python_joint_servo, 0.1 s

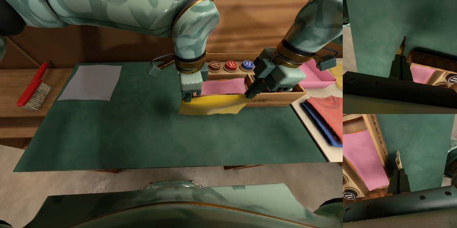R joints 113 68 -86 125 -116 113 -69, 438 -274 906, -2 10 -100, -100 0 2, 2. L joints 124 5 -99 100 -99 88 -24, 435 -68 903, -1 -10 -99, 100 0 -1, 2. Torso joints 184. Base. Head -3 60. Camera 206 -4 1198, 50 -2 -87, -5 -100 0
right.servo_j([1.964, 1.180, -1.510, 2.180, -2.020, 1.965, -1.203])
right.gripper.move(0.002)
left.servo_j([2.161, 0.087, -1.726, 1.741, -1.729, 1.544, -0.419])
left.gripper.move(0.002)
torso.move(0.184)
base.move(0.000, 0.000, 0.000)
head.move(-0.046, 1.049)

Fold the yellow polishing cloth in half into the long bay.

right.servo_j([1.964, 1.179, -1.509, 2.181, -2.021, 1.966, -1.201])
right.gripper.move(0.000)
left.servo_j([2.161, 0.090, -1.726, 1.744, -1.730, 1.544, -0.418])
left.gripper.move(0.000)
base.move(-0.001, -0.039, 0.000)
head.move(-0.046, 1.047)
